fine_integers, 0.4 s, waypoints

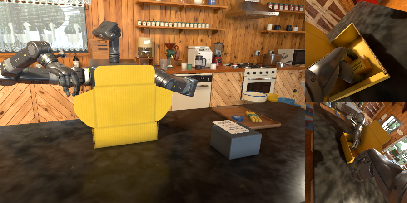R 412 -229 153, 11 13 -98, 63 76 17, 21, tips 15 29 125, 24 64 125, 6 65 125, -10 40 66, -21 39 59. L 564 7 19, 0 0 -100, -1 100 0, 61, tips 15 -8 125, 24 -85 126, 7 -85 126, -10 -40 62, -22 -40 55. Base. Camera 1322 -163 353, -92 29 -27, 30 95 1
41219,-22915,15285,10479,28880,2529,2057,1473,2895,12473,2394,6434,12515,617,6471,12522,-957,4010,6581,-2139,3920,5944,56416,717,1873,137,-31378,35,6138,1496,-830,12467,2384,-8454,12564,662,-8482,12566,-1012,-4046,6249,-2169,-3989,5502,0,0,0

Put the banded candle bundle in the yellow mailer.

41225,-22905,15286,10480,28879,2530,2052,1492,2948,12413,2399,6388,12505,615,6428,12515,-960,4022,6559,-2128,3896,5949,56390,770,3952,138,-31377,29,5338,1496,-1238,12467,2384,-8054,12564,662,-7983,12566,-1012,-4048,6582,-2066,-3889,5993,16,-17,2
